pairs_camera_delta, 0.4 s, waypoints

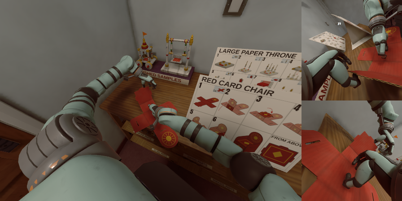R 12 78 651, -3 44 90, -48 -79 38, 18, tips 14 18 90, 14 61 92, 5 37 62. L -2 -69 671, 23 76 61, -94 1 35, 18, tips 14 -18 91, 14 -61 92, 5 -37 62. Base. Head 39 44. Camera 558, -10 -63 -77

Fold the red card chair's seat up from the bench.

R: position x=+1 y=+4 z=+6 rotation rx=+0.4 ry=-0.1 rz=+0.2 grip=+2 thumb thumb_x=+2 thumb_y=-2 thumb_z=+3 index index_x=+0 index_y=+0 index_z=+0 middle middle_x=+0 middle_y=+0 middle_z=+0 | L: position x=+27 y=+15 z=-71 rotation rx=-7.8 ry=-4.8 rz=-4.7 grip=+1 thumb thumb_x=+0 thumb_y=+1 thumb_z=-1 index index_x=+0 index_y=+0 index_z=+0 | base forward=+0 left=+0 turn_left=+0.0
